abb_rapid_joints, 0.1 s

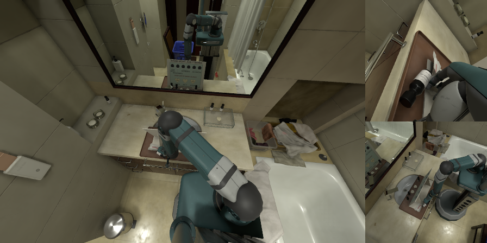R joints -53 71 111 -39 -20, 342 373 807, 18 -11 -98, 36 93 -3, 45, tips 15 6 124, 16 90 125, 6 44 74. Torso joints 813. Base. Head 8 55. Camera 12 184 1754, 57 8 -82, 14 -99 0
MoveAbsJ [-52.5,70.7,111.4,-39.0,-20.3], vmax, fine, tool0;
g_MoveTo 45.4;
Set_thumb [15.5,6.4,124.5];
Set_index [16.0,89.8,125.0];
Set_middle [6.3,43.9,73.9];
Set_torso [813.4];
Set_base [0.0,0.0,0.0];
Set_head [8.0,54.9];

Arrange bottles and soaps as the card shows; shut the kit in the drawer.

MoveAbsJ [-51.9,70.7,112.2,-39.7,-20.4], vmax, fine, tool0;
g_MoveTo 42.2;
Set_thumb [15.3,6.0,124.5];
Set_index [15.1,83.4,125.0];
Set_middle [6.3,43.1,73.2];
Set_head [8.0,54.8];
